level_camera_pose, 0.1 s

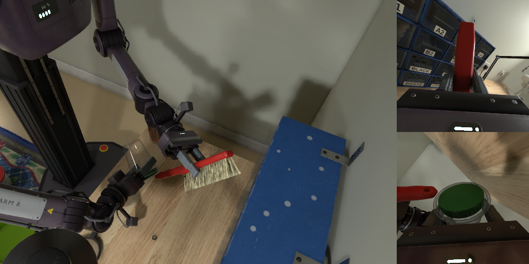R -115 732 469, 44 18 88, -63 76 16, 77. L 48 599 377, 57 3 -82, -71 -48 -51, 36. Camera 1546, 5 77 64, 100 -7 0
R471683367544518588437576516077 L512650344557503418429452449036

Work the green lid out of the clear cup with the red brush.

R472683367544518588437576516073 L512650344557503418429452449026
